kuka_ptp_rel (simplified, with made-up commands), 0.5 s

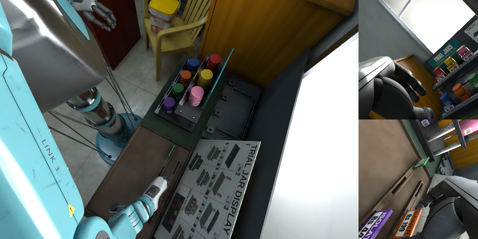R joints -33 61 -54 70 -103 -41 143, 57 -505 894, 15 -31 -94, 90 43 0, 33, tips 15 13 124, 15 78 125, 6 43 68. L joints -26 50 -33 111 2 19 18, 246 141 1079, 42 -52 -75, -48 57 -67, 22, tips 15 -28 125, 21 -65 125, 4 -65 126. Torso joints 609. Base. Camera 85 -481 1578, 27 24 -93, 79 -61 7

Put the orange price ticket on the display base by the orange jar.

R: PTP_REL {A1 -4.92, A2 4.53, A3 4.46, A4 14.78, A5 12.57, A6 1.36, A7 -15.11}
R: GRIP(18.1)
